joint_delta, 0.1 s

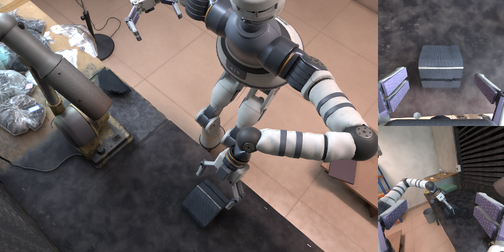R joints 122 98 115 135 -22 -37 156, 307 -155 374, 39 92 -7, 89 -39 -24, 120. L joints 143 56 61 120 -99 -67 62, 468 234 92, 43 -2 -90, -5 -100 0, 120. Torso joints 380. Camera 788 357 1074, -38 -29 -88, -68 73 5

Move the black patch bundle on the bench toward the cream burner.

R500500500500500500499500 L499500499500498501501500
